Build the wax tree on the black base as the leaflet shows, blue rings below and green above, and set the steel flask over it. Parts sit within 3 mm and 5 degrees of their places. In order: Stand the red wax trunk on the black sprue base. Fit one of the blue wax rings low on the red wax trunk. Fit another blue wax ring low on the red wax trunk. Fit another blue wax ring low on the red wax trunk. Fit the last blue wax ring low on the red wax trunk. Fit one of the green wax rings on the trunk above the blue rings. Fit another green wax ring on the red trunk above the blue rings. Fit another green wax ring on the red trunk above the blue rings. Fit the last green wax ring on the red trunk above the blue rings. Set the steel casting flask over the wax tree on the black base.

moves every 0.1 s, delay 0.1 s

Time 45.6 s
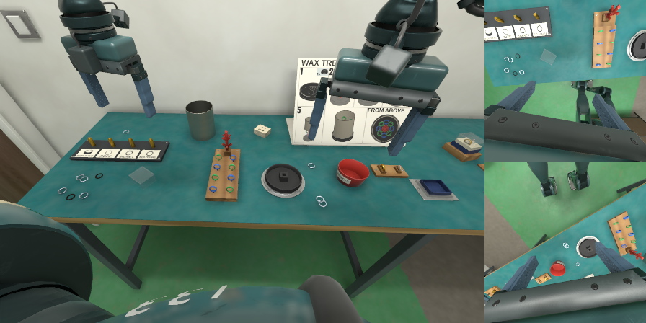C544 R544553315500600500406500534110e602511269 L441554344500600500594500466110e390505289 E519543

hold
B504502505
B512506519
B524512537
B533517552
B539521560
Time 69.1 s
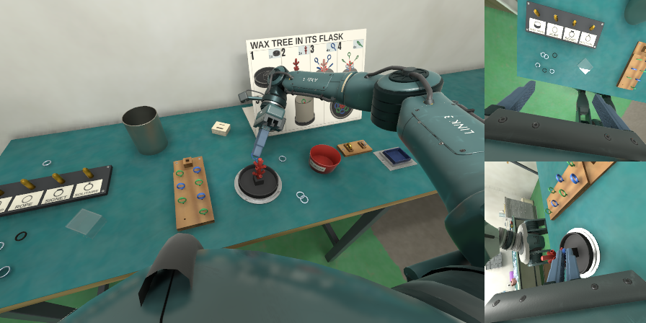C549 R509603345466561428482571568005e567548325 L387552292500600500597500525110e375503217 E485548

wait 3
R500502498
R500503496501499500500
R500502496
R500501498
R501501499
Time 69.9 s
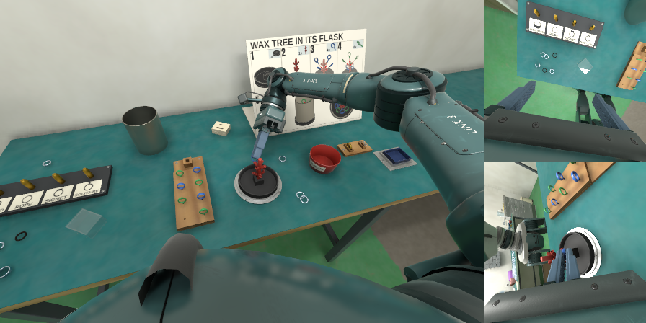C549 R509604344467562428482570569005e568548324 L387552292500600500597500525110e375503217 E485548

R501501499
R500501499
R500502498
R500502498
R501502498
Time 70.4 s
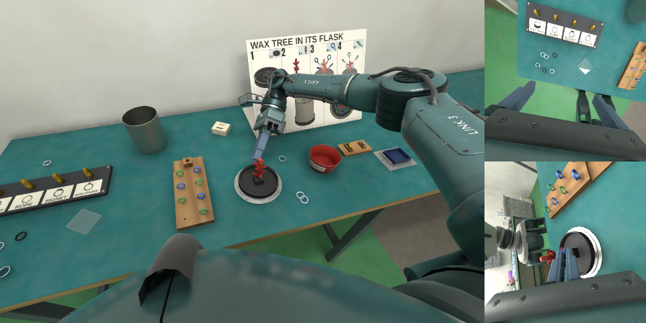C549 R509605343467561428482570569005e569548324 L387552292500600500597500525110e375503217 E485548

R501502498
R501502498
R501502498
R500503498
R500502498
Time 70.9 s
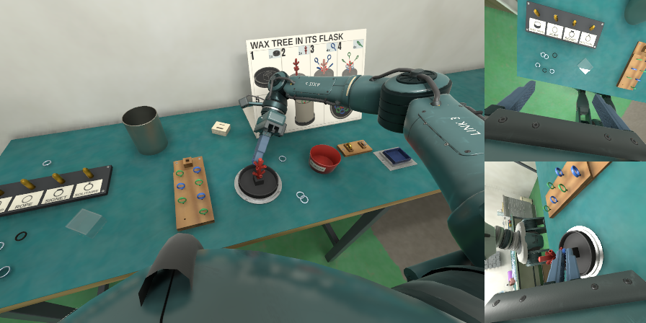C549 R510606342467562428482570569005e570549324 L387552292500600500597500525110e375503217 E485548

R500501499e500496500
hold
R500500500
hold
hold
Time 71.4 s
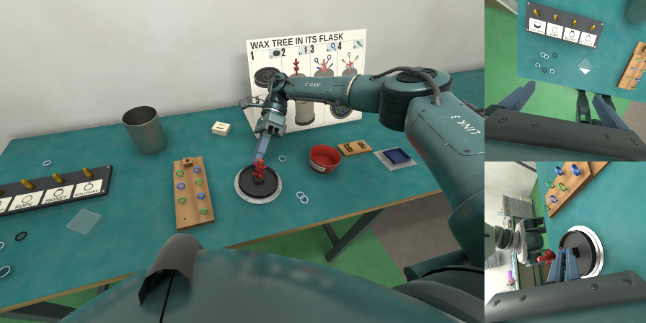C549 R510606342467561428482570569005e570548324 L387552292500600500597500525110e375503217 E485548

hold
R500500500500500500510
hold
hold
hold
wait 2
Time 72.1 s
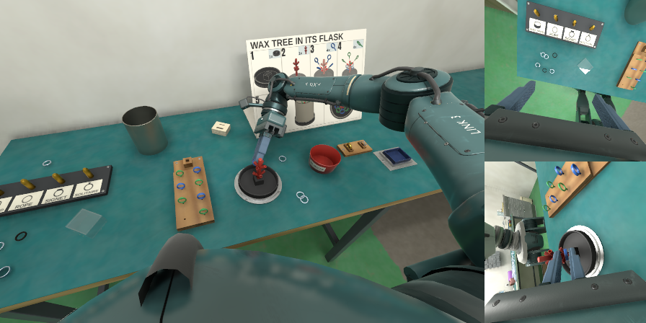C549 R510606342467561428482570569015e570548324 L387552292500600500597500525110e375503217 E485548

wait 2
R498495507
R495488513501500499500
R491478507505498496500
R486474495510496492500
R478482484517493486500
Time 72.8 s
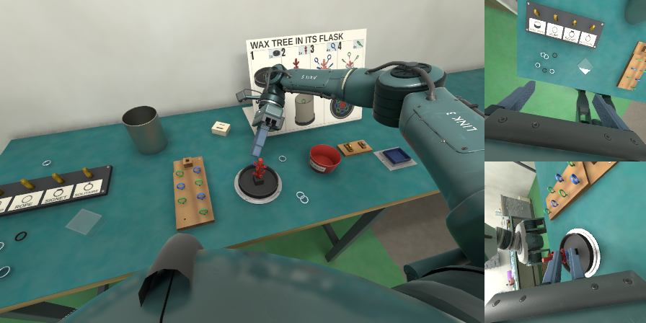C549 R508601345469565430483569571015e567545325 L387552291500600500597500525110e375503217 E485548

R470494477523490480500
R466503474526488478500
R466508474527488478508e451467498
R467509476527488478500e439471493
R468509477526488478500e431477486
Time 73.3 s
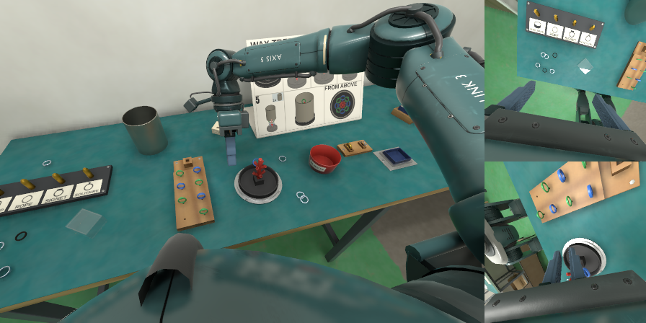C549 R491598333509592462487539591017e553526325 L387552292500600500597500525110e375503218 E485548

R467509477525489479500e426484478
R469509479524490481500e429495473
R477512485517492487500e450508479
R487515491509495493500e473518490
R495513497504498497500e488515497
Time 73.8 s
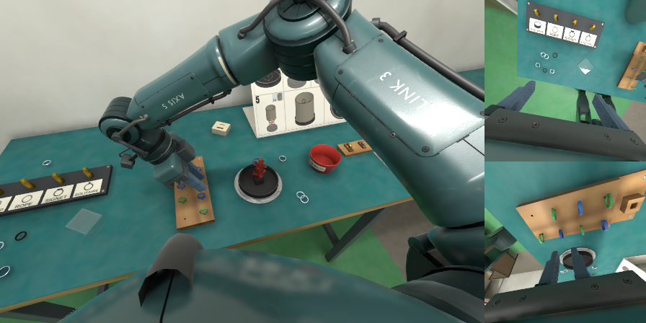C549 R475603322546588509476503597023e518521315 L387552292500600500597500525110e375503218 E485548

R499509499501500499500
R500505499
hold
hold
hold
hold
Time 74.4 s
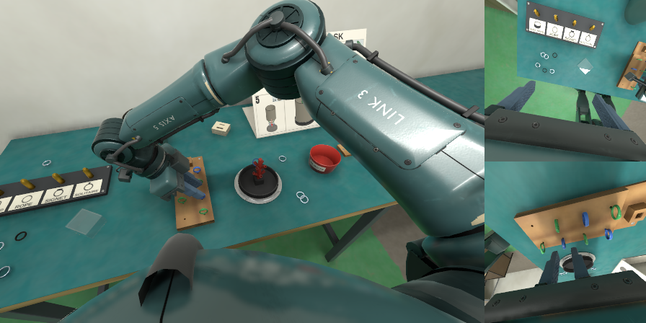C549 R474608321548587513475500597023e514526314 L387552292500600500597500525110e375503217 E485548

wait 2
R500509500500500500490e501510502
R500517500e501520504
R501516500e501516503
R501510500e500508501
hold
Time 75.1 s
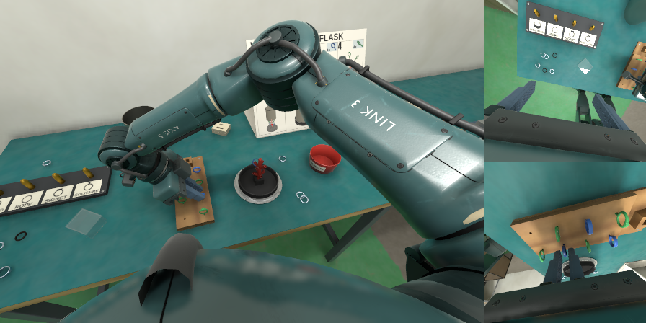C549 R474613321548587512475500597013e514531315 L387552292500600500597500525110e375503217 E485548

R500501500
R500500500500500500493
hold
hold
hold
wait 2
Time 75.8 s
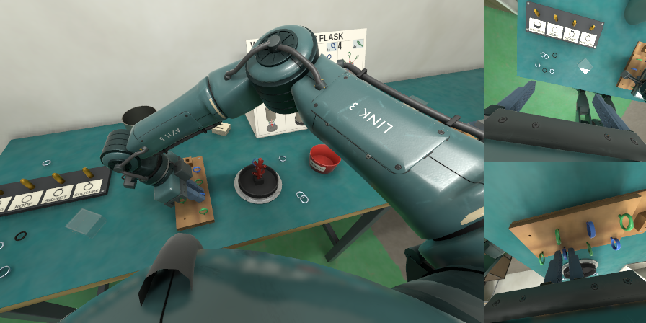C549 R474614321548587512475500597008e514532315 L387552292500600500597500525110e375503217 E485548

hold
hold
R500494500500500500497
R500487500
R502480501501500500500
R507475501504500501507
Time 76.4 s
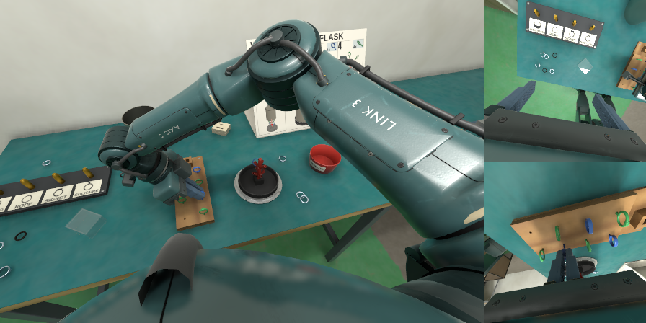C549 R474611321548587512475500597005e515530315 L387552292500600500597500525110e375503217 E485548

R522479502512500503500
R538487504520500505500
R545492505523501506500
R546493505524501506500
R546493505524500506500
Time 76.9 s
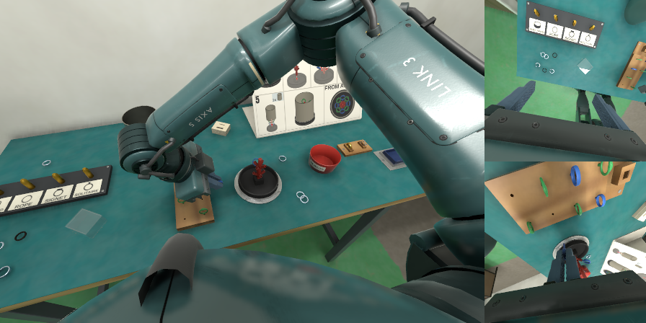C549 R488602322542583536476472593005e526515317 L387552292500600500597500525110e375503217 E485548

R546493504524500505500
R543494503522500505500
R536497503519500505500
R523505504513501503500
R510512505506501501500
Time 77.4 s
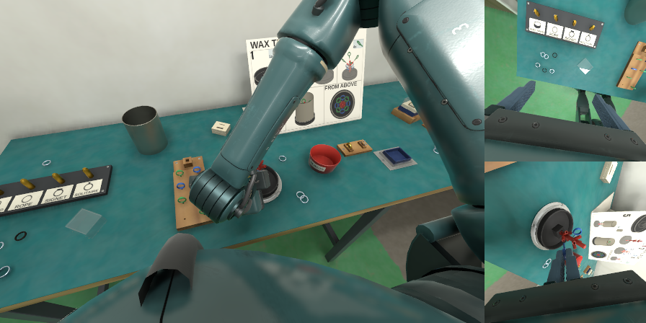C549 R512599325534565568481434572005e533506316 L387552292500600500597500525110e375503218 E485548

R502511505
R499507503
R499503501500500500500
R500501501
hold
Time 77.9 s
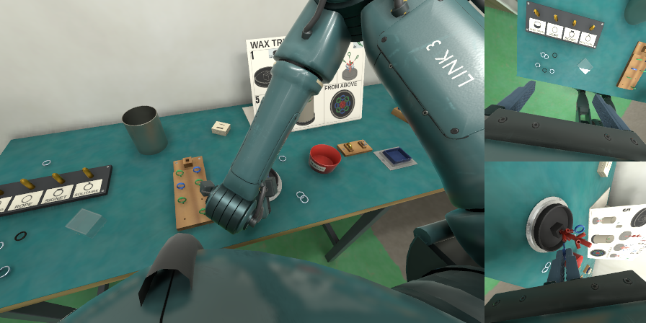C549 R514603327534561572482430569005e531510317 L387552292500600500597500525110e375503217 E485548

R500500500
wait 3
R499500501501499501500
R498500502501498503500
R499500502
R500501502
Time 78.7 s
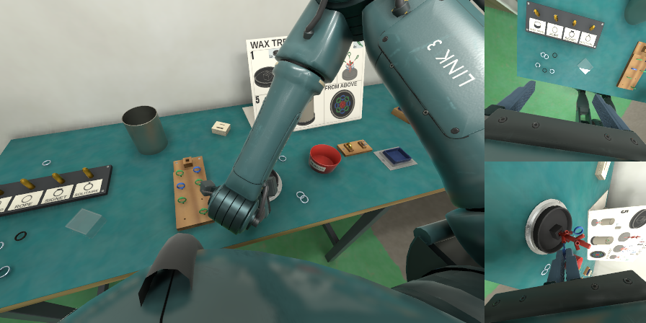C549 R514603328531561573482428568005e531510317 L387552292500600500597500525110e375503217 E485548

hold
R499501501
R499501501
R500502501
R500502501
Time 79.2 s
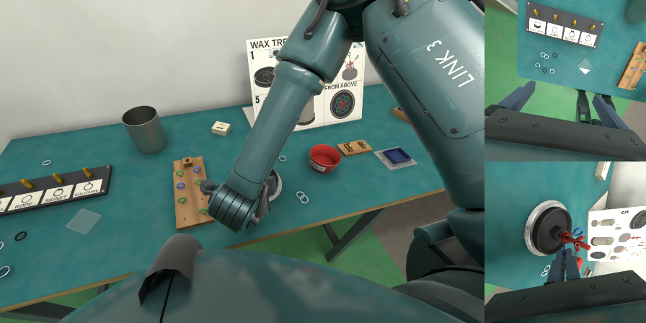C549 R513604328531561573482428568005e532510317 L387552292500600500597500525110e375503217 E485548

R499502502e503505503
R499502502e506508505
R500502502e507508505
R499502502e504506503
R499502502
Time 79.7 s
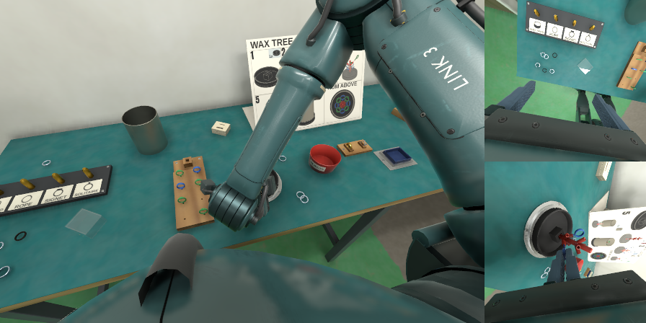C549 R513605329531561573482429568005e534513319 L387552292500600500597500525110e375503217 E485548

R500502502
hold
R500501501
hold
hold
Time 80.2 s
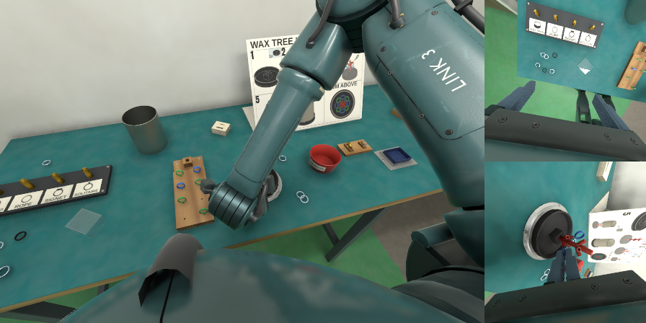C549 R513605330531561573482428568005e534514319 L387552292500600500597500525110e375503217 E485548

hold
R500500499500500500510
hold
R500500500
hold
hold
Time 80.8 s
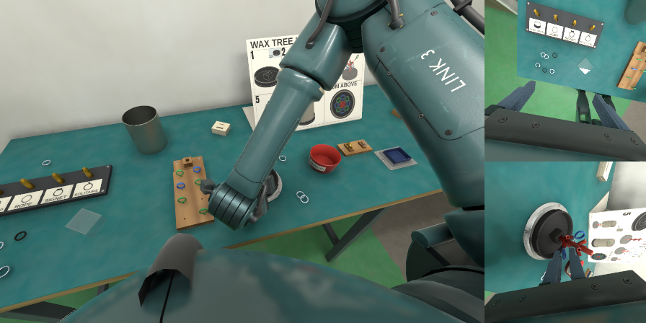C549 R513605330531561573482428568015e534514319 L387552292500600500597500525110e375503217 E485548

hold
R502495493
R502488488
R496480492497499501500
R487478500492498503500
R472489508484497505500
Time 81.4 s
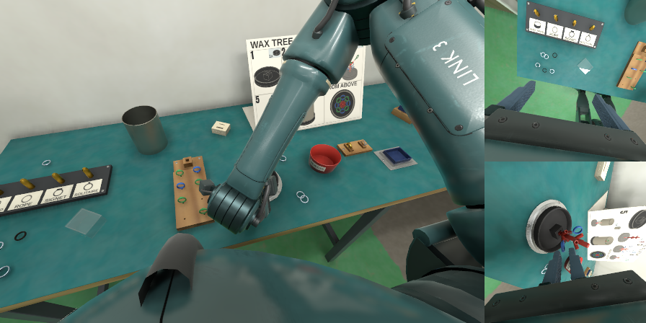C549 R513600327530563572482430569015e536510318 L387552292500600500597500525110e375503218 E485548

R458502515477495506500
R452507518474494507500
R452507518474494508508
R452507517474494509500
R452506517475493509500
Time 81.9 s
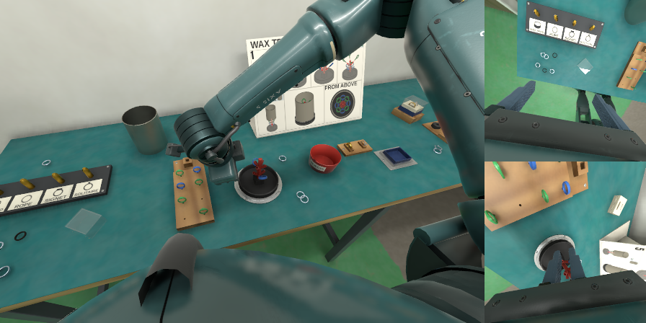C549 R491599334516589542482461590015e546511321 L387552292500600500597500525110e375503217 E485548

R454506516476494508500
R458507514478495507500
R471512509484496505500
R485516504492497502500
R495514501497499501500
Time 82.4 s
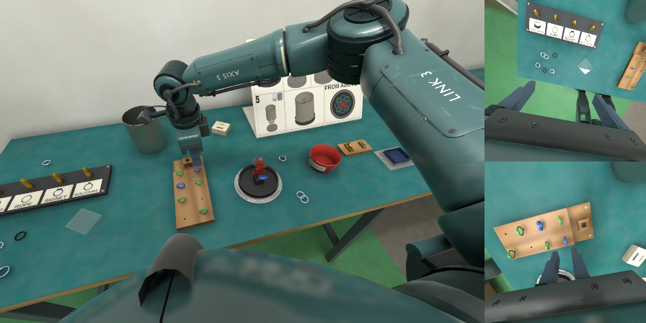C549 R469603342501600502476498597023e539527324 L387552292500600500597500525110e375503217 E485548

R499509500
R500505500
hold
hold
hold
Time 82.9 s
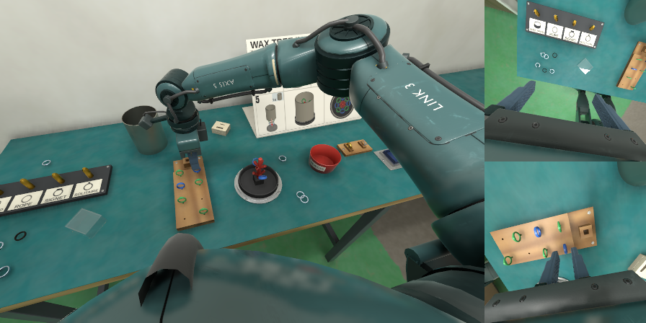C549 R468607342500600500475500597023e538531324 L387552292500600500597500525110e375503217 E485548

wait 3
R500509500500500500490
R501517500
R501516500
R500510500
hold
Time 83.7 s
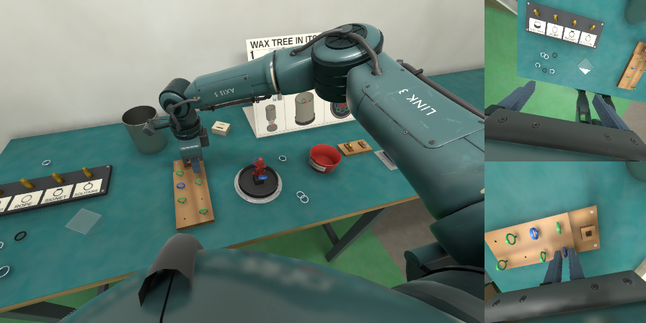C549 R468613342500600500475500597013e537534324 L387552292500600500597500525110e375503217 E485548

R500501500
R500500500500500500493
hold
hold
hold
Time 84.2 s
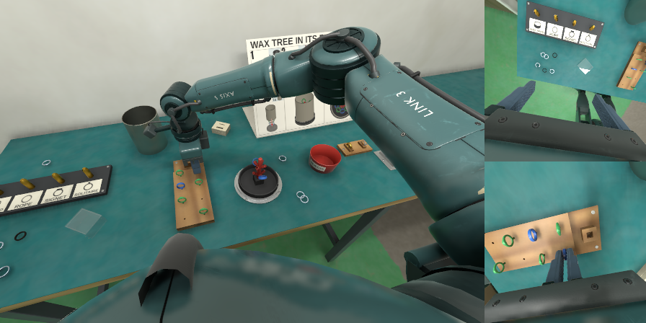C549 R468614343500600500475500597005e537535324 L387552292500600500597500525110e375503217 E485548

hold
R500500500500500500497
hold
hold
R500493500500500500507
